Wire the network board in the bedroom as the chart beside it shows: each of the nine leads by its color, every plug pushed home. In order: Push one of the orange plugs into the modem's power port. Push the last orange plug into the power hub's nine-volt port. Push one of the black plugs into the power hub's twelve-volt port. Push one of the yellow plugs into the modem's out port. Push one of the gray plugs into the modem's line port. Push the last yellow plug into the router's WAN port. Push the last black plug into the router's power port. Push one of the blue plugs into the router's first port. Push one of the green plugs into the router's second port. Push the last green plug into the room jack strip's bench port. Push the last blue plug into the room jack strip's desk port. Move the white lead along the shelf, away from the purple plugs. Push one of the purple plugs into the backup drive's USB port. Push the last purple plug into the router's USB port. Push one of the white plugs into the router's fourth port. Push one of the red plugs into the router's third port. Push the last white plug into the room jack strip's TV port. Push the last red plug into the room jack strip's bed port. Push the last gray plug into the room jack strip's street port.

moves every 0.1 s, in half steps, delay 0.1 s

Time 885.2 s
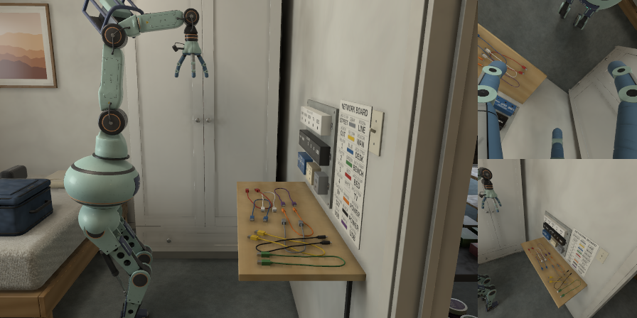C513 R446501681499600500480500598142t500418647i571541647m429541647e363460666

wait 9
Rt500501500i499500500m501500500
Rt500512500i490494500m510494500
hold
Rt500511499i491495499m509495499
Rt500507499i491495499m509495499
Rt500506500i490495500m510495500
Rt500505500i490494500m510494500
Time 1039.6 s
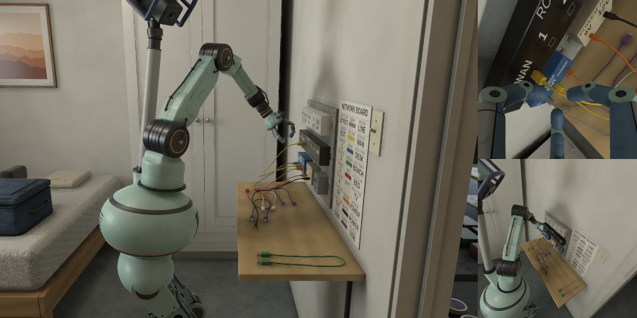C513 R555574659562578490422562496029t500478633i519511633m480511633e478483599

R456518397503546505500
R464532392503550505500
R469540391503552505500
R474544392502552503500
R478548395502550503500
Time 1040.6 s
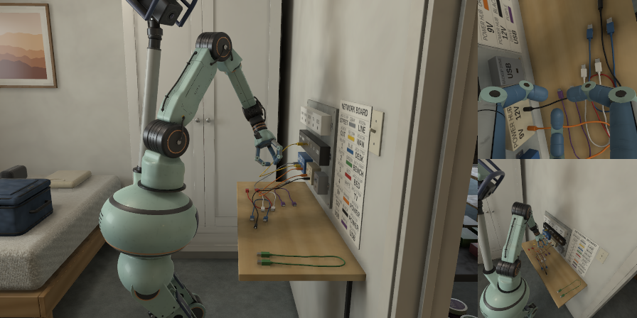C513 R536592604533582453447557563028t500478633i519511633m480511633e479476586

R474556400502552499500
R474562402502552499500
R471568409502550499500
R465574418501546497500
R461578427501542497500
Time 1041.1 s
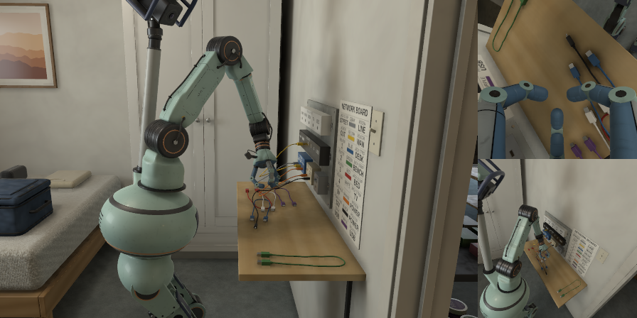C513 R528608577509583445483556581028t500478633i519511633m480511633e489481583

R459576438502536499500
R461566449502528499500
R470546465500520500500
R482528481500512500500
R493512493
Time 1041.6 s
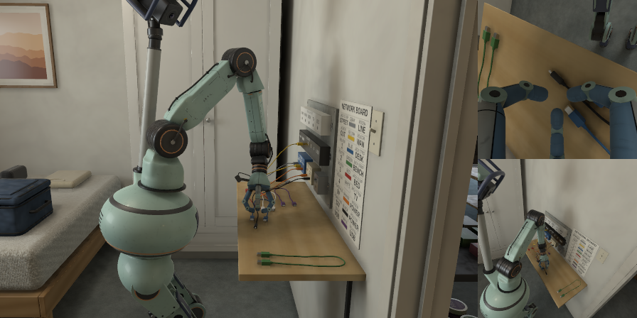C513 R518626561494583444510556582028t500478633i519511633m480511633e501491582

hold
hold
hold
R501510490
R503524479501502502500
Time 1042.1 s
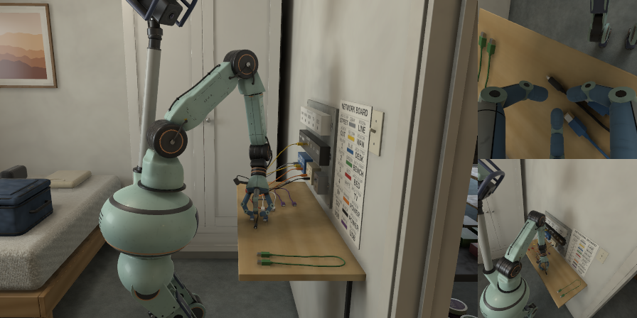C513 R517628560493583445511556582028t500478633i519511633m480511633e502492582

R503532479
R500532486500500500500
R499526491
R499518496
hold
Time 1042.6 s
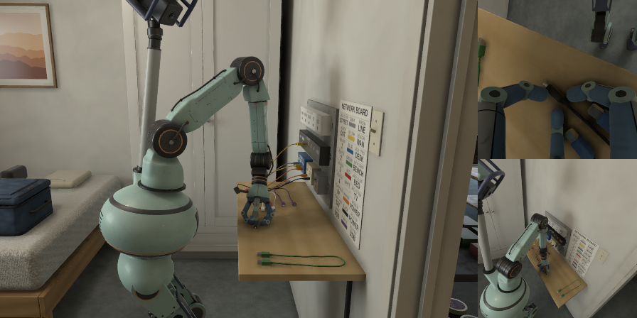C513 R517635556492583445511556582028t500478633i519511632m481510632e508497582

R499504498m500501501
Rm500502501
hold
Rt500505500i496499501m504500501
R499506498m504499501
R500506500t500505500i496499501m504499501
R499506503t500504500i496499500m505499500
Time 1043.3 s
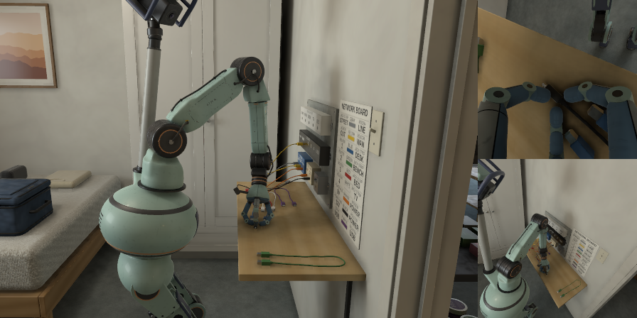C513 R517636556492583445511555582021t500482633i516508632m483508632e508498582

R499508503t500504500i495499500m505499500
R501508502t500504500i495499500m505500500
R502508503t500499500i495499500m505500500
R502510503i495499500m505499500
Ri495499500m505499500
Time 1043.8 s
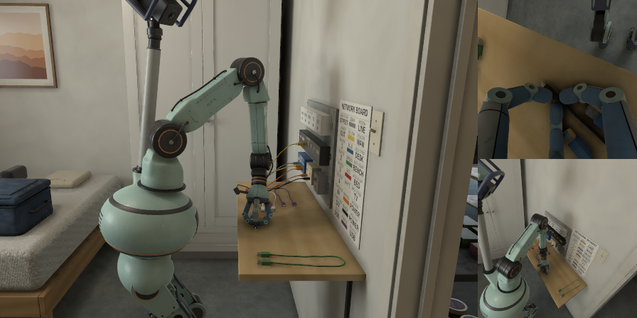C513 R517636557492583445512556582012t500483633i511505632m488505632e508498582

Ri495500501m505500501
R500506500i500502500m505500500
R502502499t500504498i496501498m504501498
R502496499t500505497i494500496m505500496
R500482500t500504498
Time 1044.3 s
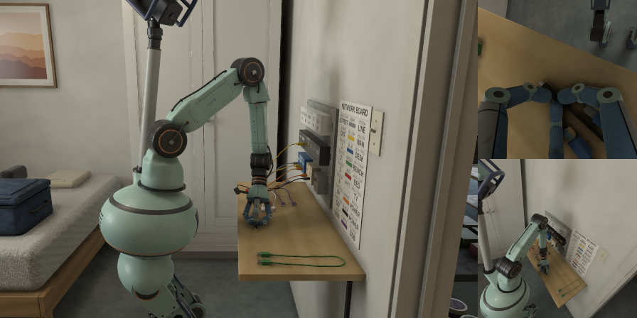C513 R517636557492583445511556582008t500483632i510504633m492503633e508498582

R500466500t500503499i493498497m505498497
R500458500i493498496m506498496
R499458498t500503499i492497495m507497495
R499468498t500503499i492497495m509497495
R500480500t500503499i491496494m510497494
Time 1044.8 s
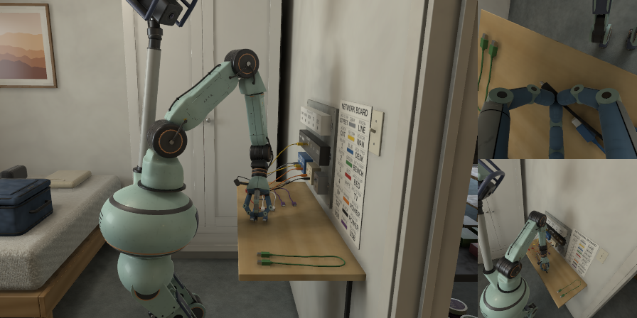C513 R517627557492583445511556582005t500487630i509503632m491503632e503491580

Rt500503498i490496493m510496493
Rt500504498i489495492m511496492
R500500500i488495492m512496492
Rt500503499i487496491m513496491
R499496503t500504499
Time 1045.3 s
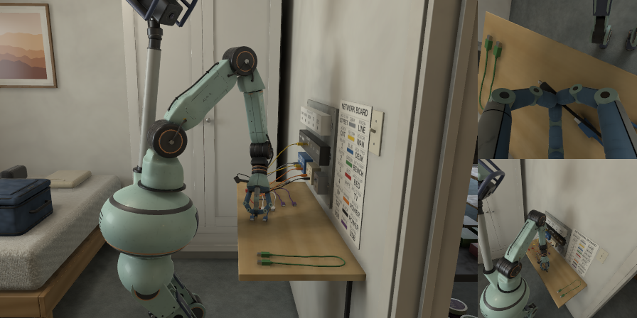C513 R517625557492583445511556582002t500490629i509502633m492502633e501489579

R498480518i486495490m514495490
R495460539t500505498i485495489m515495489
R494434564t500505497i484494488m516494488
R491416580t500506497i483494487m517494487
R490410586t500507496i482493486m518493486
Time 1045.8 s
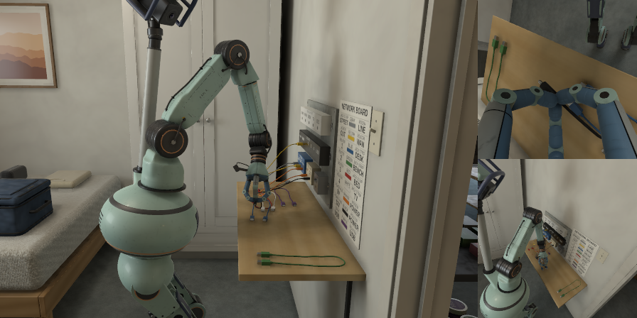C513 R516614567492583445511556582001t500491629i508501633m492501633e494484580

R491408588i482493485m518493485
R492408589t500508495i481492484m519492484
R494414588500498500500i480492483m520492483
R504428600500480500500t500509494
R515446613500460500500m521491482
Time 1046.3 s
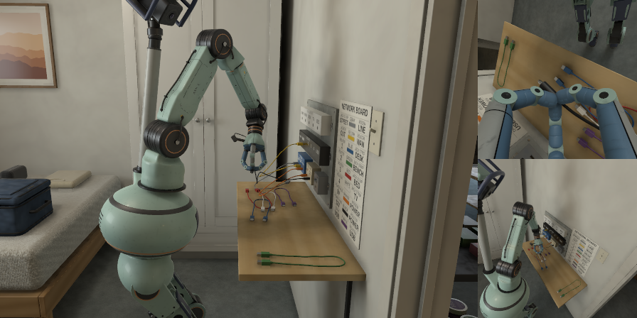C513 R514590591494583445509555583001t500491630i508501634m492501634e479474581

R523462619498446501500i479491482
R527470621499440498500
R528472618501438497500
R528472618501438497500t500510494
R527472621499438496500
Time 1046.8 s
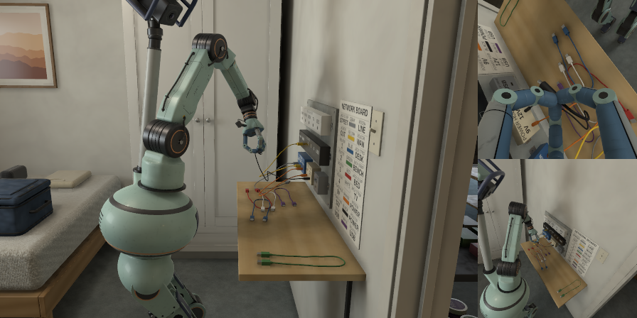C513 R522580623523583449467556576001t500491630i508501634m492501634e474477592

R528474623501438494500
R527474621501440494500t500510493
R530476622501438494500m522491481
R533484619501438494500
R541494617500436493500
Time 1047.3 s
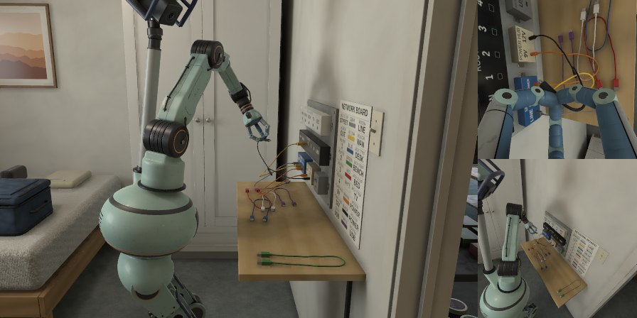C513 R530573657549582469434558548000t500492630i508501634m492501634e471482602

R560510604498438494500
R580526584497442495500i478491481
R598536550497450495500
R605536521497462495500
R590526505498476497500
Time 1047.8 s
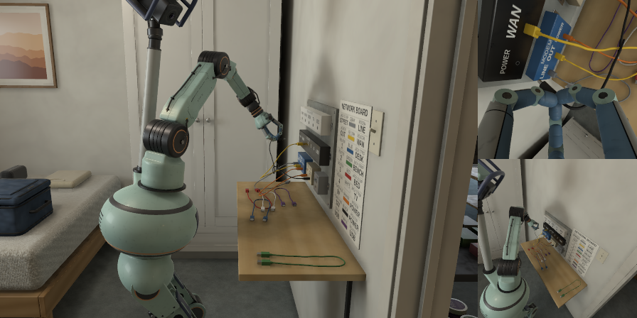C513 R550578679561579495421561508000t500492631i508501634m492501634e476491610

R564512499
R532504498501496497500
hold
hold
R502500499
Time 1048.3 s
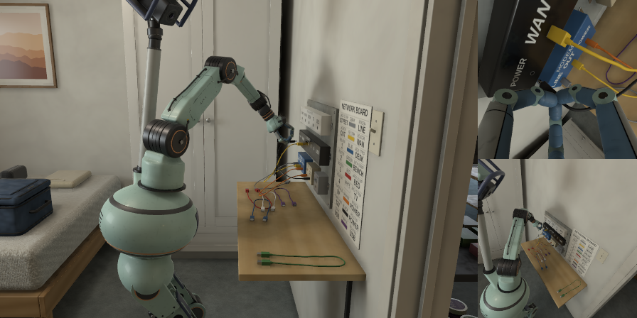C513 R561581679562578499422562501000t500492631i508501634m492501634e483496611

hold
R506500498499500503500
R512498499500500507500
R516498499501500509500
R513498498500500507500
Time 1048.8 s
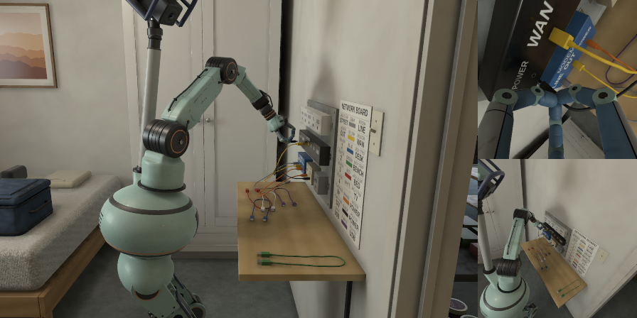C513 R563580679560580499420560501000t500492631i508501634m492501634e484497611

R509498499501500504500
R507498500
R507500500
R507500500
R507500500
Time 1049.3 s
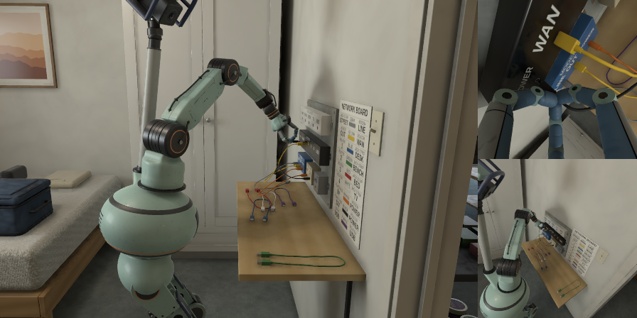C513 R565580679557582499418557501000t500492631i508501634m492501634e485498610

R506500498
hold
R504500499
hold
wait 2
R506500498499496503500
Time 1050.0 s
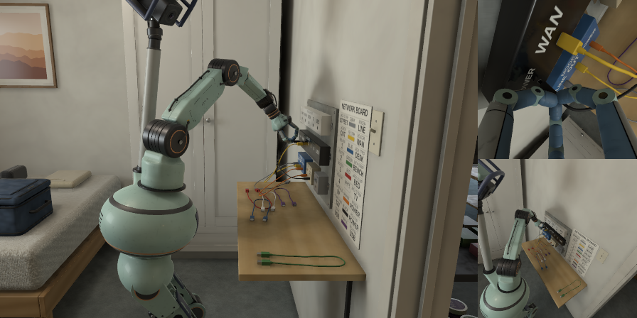C513 R566580679557582499418557501000t500492631i508502634m492502634e486498611

R509498499500494507500
R512498497
R516500499t500510493
R517500501
R519500500
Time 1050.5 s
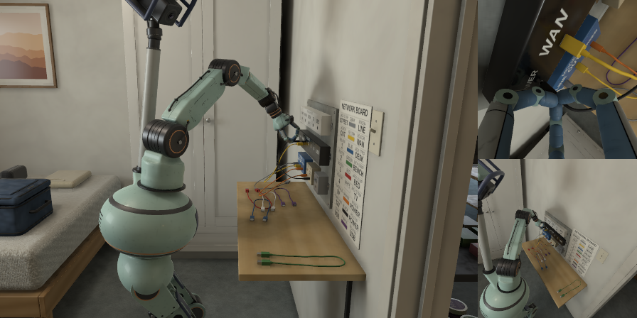C513 R566580679554584501416554499000t500493631i508503634m492502635e487499610

R521500498m522489480
R523502499i478489480
hold
R516500499
hold
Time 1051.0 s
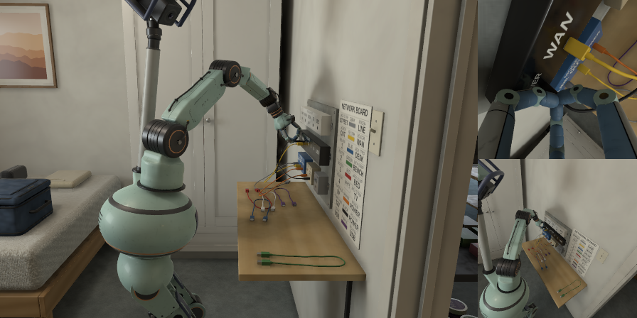C513 R568579679554584501416554499000t500494631i508504635m492503635e488500610

hold
R506502498
R497502499
R494504499
R492504498t500510492
hold
Ri478490480
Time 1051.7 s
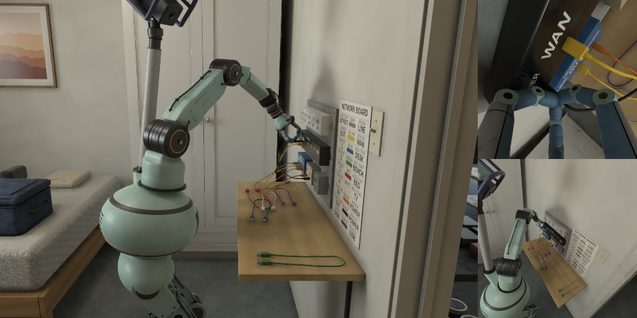C513 R567580679555584501416555499000t500492631i508502635m492502635e487498610

R496500501
hold
Rt500510492
Rt500505495i485495486m515495486
Rt500494499i500503494m501503494
Rt500487502i510509498m490509498
Rt500487502i512510499m488510499
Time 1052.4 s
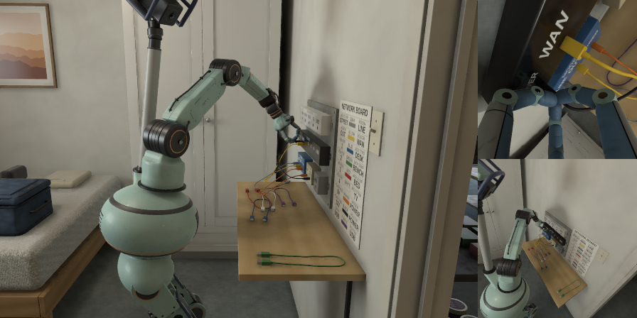C513 R567580679555584501416555499001t500491630i508501633m492501633e487498610

Ri513510501m488509501
Ri506504501m494504501
Ri501501501m499501501
Rt500498501
R500500500
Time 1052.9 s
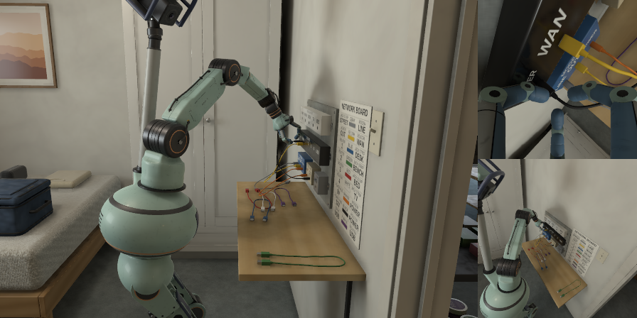C513 R566580679555584501416555499028t500479631i520512633m480511633e487498610

R497498499t500497502
R481484500
R457470497
R432458480499510503500t500500499
R416456460499520506500t500501499
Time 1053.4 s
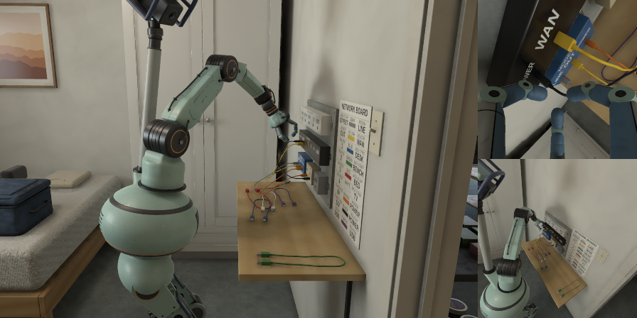C513 R560576678555584500416555500029t500477633i519511633m481511633e484495608

R410468440499530506500
R413486423497540507500
R421502413496544505500
R426516410496546505500
R433528405498548504500
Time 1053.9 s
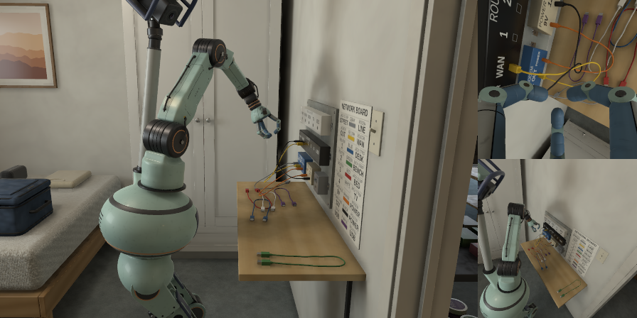C513 R537571659549585483419552526028t500478632i519511633m481511633e473481599

R439540404498550504500
R451554405497550502500
R466564405497550502500
R476570406497548502500
R483574406496546501500
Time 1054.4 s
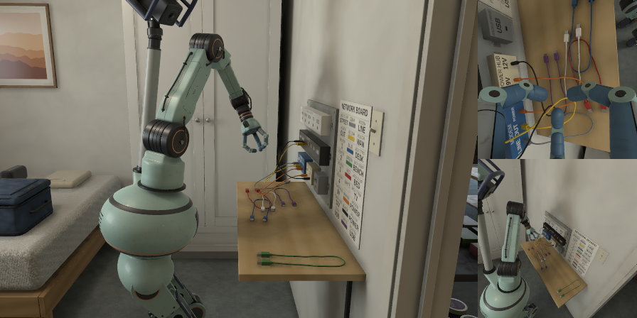C513 R523584632536586463438552559028t500478632i519511633m481511633e471477594

R489574407497544499500
R490576406496544498500
R491574407496542498500
R491574407498542497500
R491574407498542497500
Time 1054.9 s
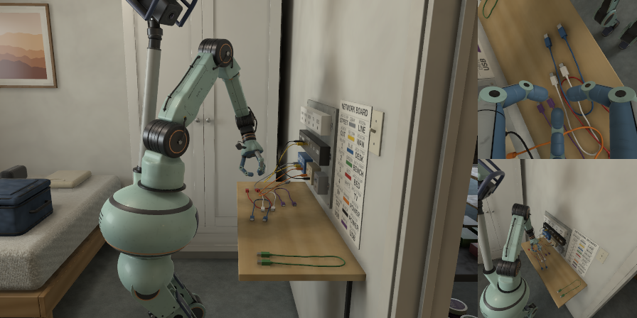C513 R520604606519584449467555577028t500478632i519511633m481511633e479481595

R489578407498540497500
R486576413499536498500
R483572420499532498500
R486554439501524497500
R489536462502516499500
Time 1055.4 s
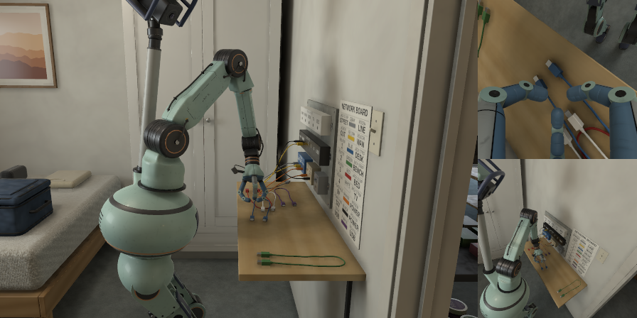C513 R515624583502583444496556582028t500478632i519511633m481511633e493490594

R495516482
R498506494500502500500
hold
hold
R499510488500506500500
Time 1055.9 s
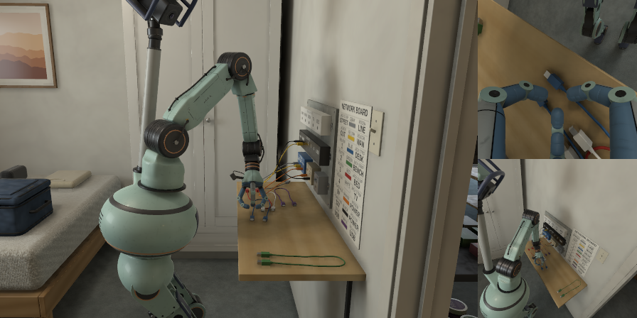C513 R514628579500583444501556583028t500478632i519511633m481511633e496493594

R499520477500512500500
R499530477500510500500
R502532484
R499526491
R499518496
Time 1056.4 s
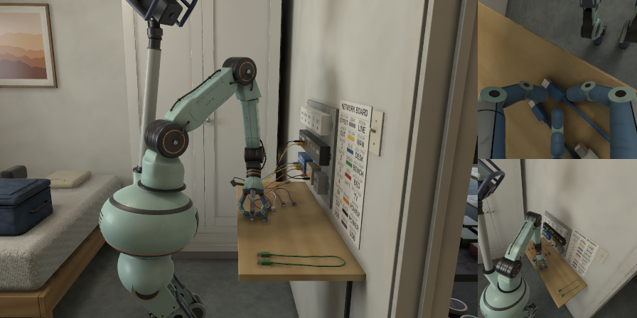C513 R514634575496583444506556583028t500478632i519511633m481511633e501497593

hold
Ri500501500
hold
Rm499502500
R500504500t500505500i496499500m504499500
hold
R500506500i496499501
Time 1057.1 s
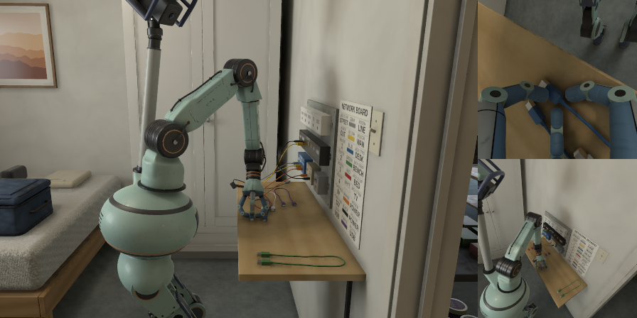C513 R514635575497583444506556583024t500480632i518509632m482509632e502499594

R501506502t500504500i496499500m504499500
R501506502498500501500i496499500m504499500
R501508502t500504500i495500500m504499500
R499508503t500499500i495500500m504499500
R499508503i496500501m504500501
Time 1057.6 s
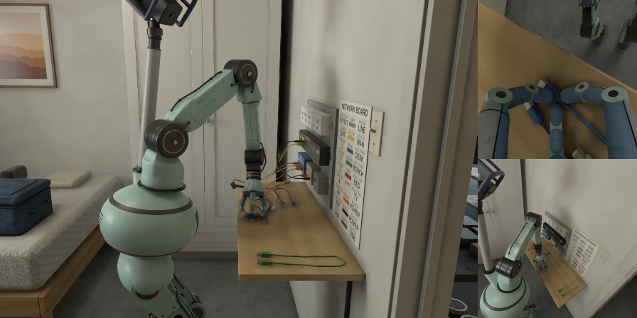C513 R514636575496583444505556583014t500484632i513506632m487506632e502499594

Ri496500501m504500501
R501508502i495500501m505500501
Rt500503499i496501498m504501498
R502502499t500504498i495501496m505501496
R501496497m505501496
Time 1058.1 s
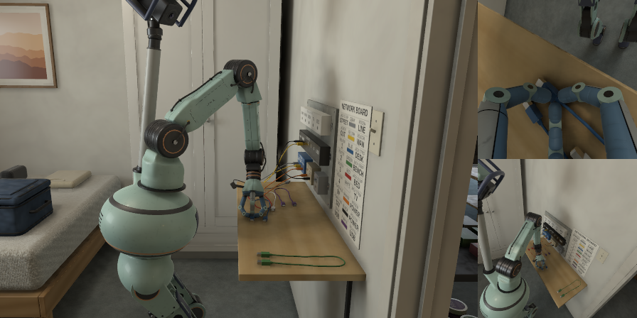C513 R514636576496583444505556583012t500483632i512503633m489503633e502500595

R500482500i495500497
R500466500t500502499i496498498m504498498
R500458500t500502499i496498498m504498498
R500458500t500503499i495498497m505498497
R500468500t500503499i494498497m506498497
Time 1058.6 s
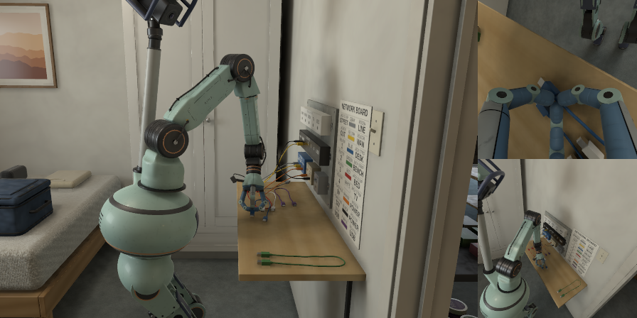C513 R514629576496583444505556583006t500487630i509504631m491504631e499494592

R500480500t500503499i493497496m507497496
R500490500t500503499i492497496m508497496
Rt500503499i491497495m509497495
Rt500503499i490497494m510497494
Rt500504499i489496493m511496493
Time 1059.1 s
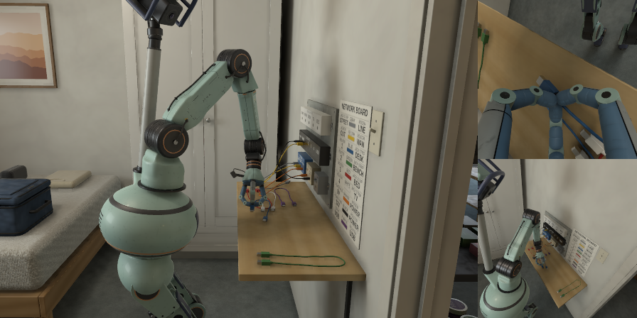C513 R514625576496583444505556583002t500491629i508502631m492502631e496490590

R503496501t500504498i488496492m512496492
R512478499498498501500t500505497i487495491m513495491
R523454499496496501500t500506497i486495490m514495490
R534422497493496500500m514494489
R540398495492494503500t500507496i485494488m515494488
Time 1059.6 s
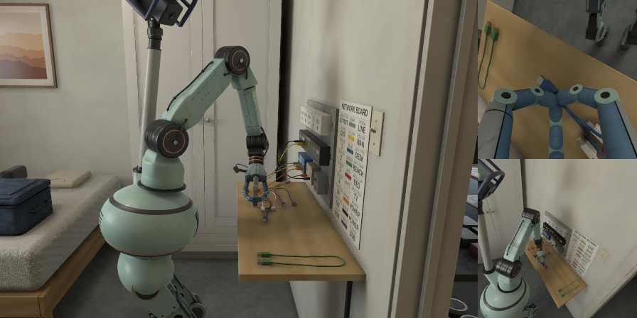C513 R518618575497582442504558581001t500491630i508502632m492502632e494488588

R538386492491490504500t500507495i484493487m516493487
R533384488491490504500t500508495i483493487m517493487
R526382485492490503500
R521382484492490503500t500509494i482492485m518492485
R518380483491490501500t500510493i481492484m519491484
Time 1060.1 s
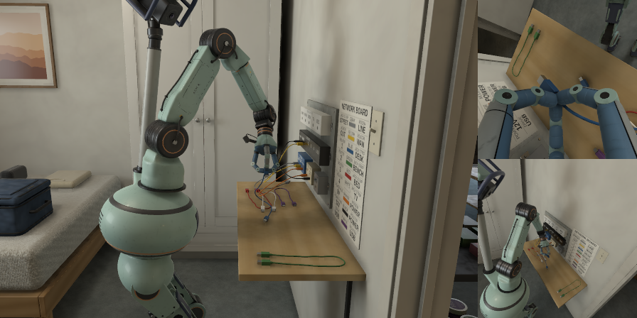C513 R527586573500578437495563578001t500492630i508502633m492502633e482474577

R517380482491490501500
R514380481494488502500
R513378480494488502500
R510378479493490500500
R507380478493490500500
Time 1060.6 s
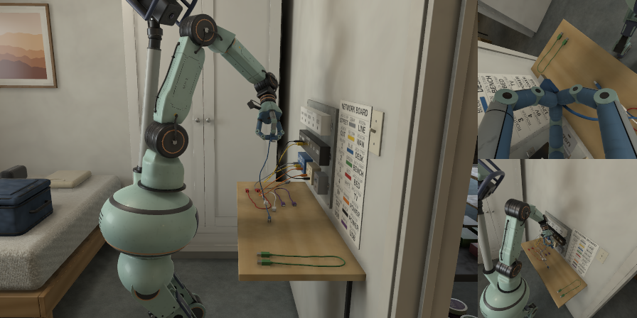C513 R531554568506575434486566574000t500492631i508502633m492502633e466465566

R507378478494488502500
R506378477494488502500
R502378477493488500500
R496386476494490499500
R490392478494490499500
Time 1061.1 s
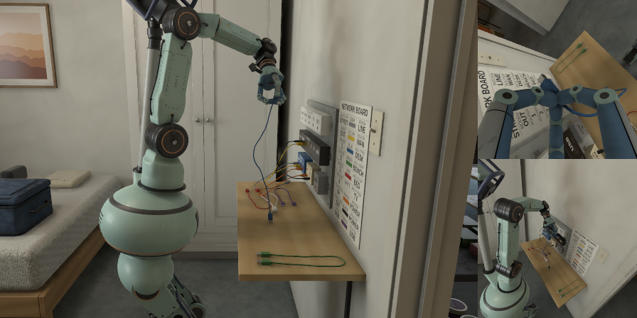C513 R532521562513572432478569569000t500492631i508502633m492502633e454461557

R487398477494490499500
R484412479496490498500
R480422480497492495500
R477434484498492494500
R478444486499494496500
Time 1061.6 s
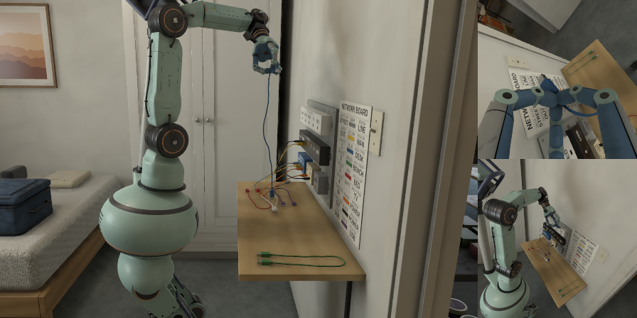C513 R528497556521570432474571565000t500492631i508502633m492502633e444460550

R481456489499494496500
R484466491499496496500
R487476492501496497500
R491482494501498497500
hold
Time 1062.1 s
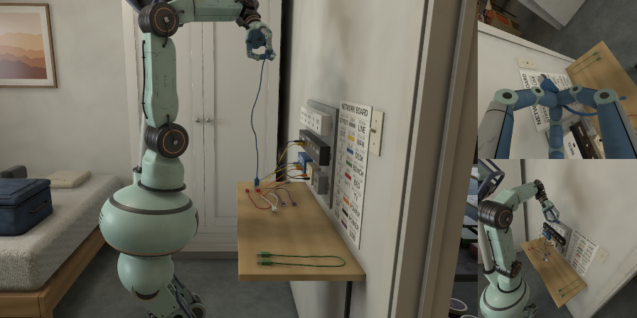C513 R523487553527570434474572565000t500492631i508502633m492502633e438460545

R498498501
hold
R500500500
hold
hold
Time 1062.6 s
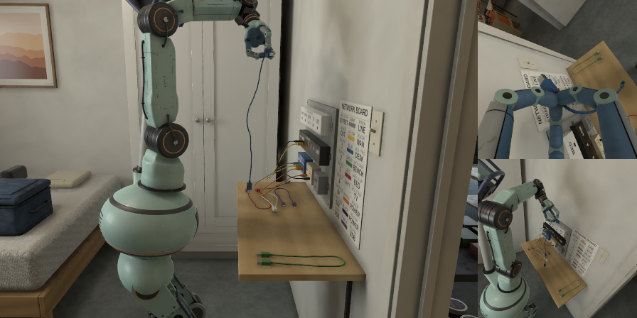C513 R523486553527570433474572564000t500492631i508502633m492502633e437460545

hold
hold
hold
hold
hold
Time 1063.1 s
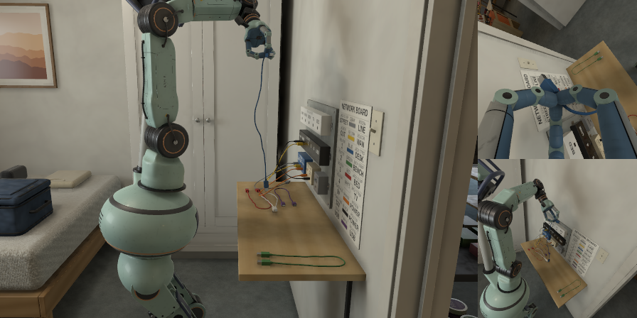C513 R523486553527570433474572565000t500492631i508502633m492502633e437460545

hold
hold
hold
hold
hold
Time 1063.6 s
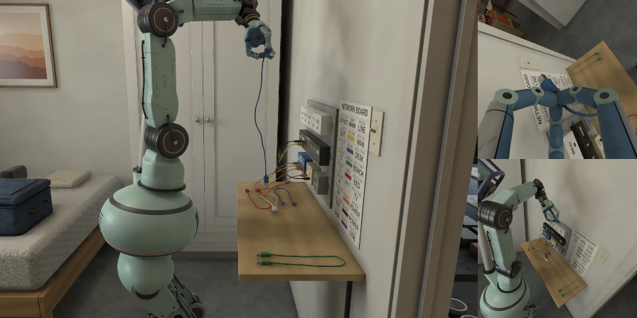C513 R523486553527570433474572565000t500492631i508502633m492502633e437460545

hold
hold
hold
hold
hold
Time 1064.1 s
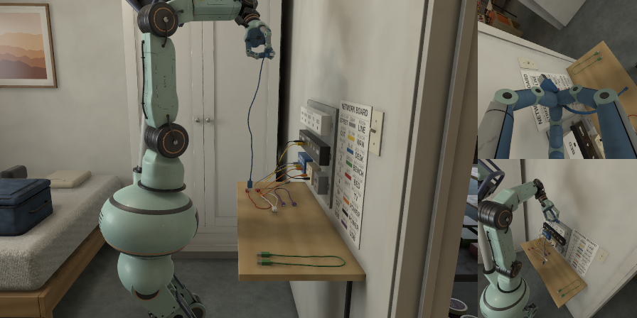C513 R523486553527570433474572565000t500492631i508502633m492502633e437460545

hold
hold
hold
hold
hold
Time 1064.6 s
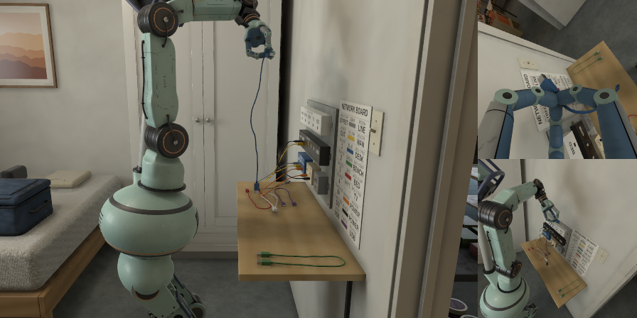C513 R523486553527570433474572565000t500492631i508502633m492502633e437460545

hold
hold
hold
hold
hold
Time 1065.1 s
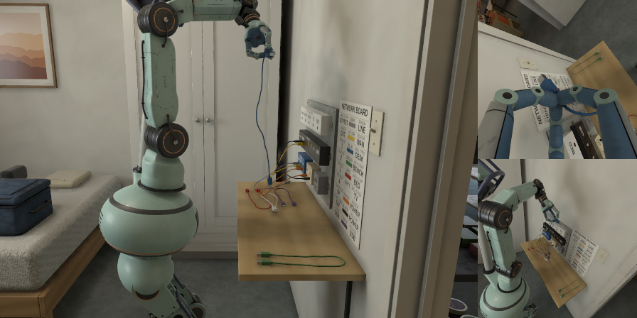C513 R523486553527570433474572565000t500492631i508502633m492502633e437460545

hold
hold
hold
hold
hold
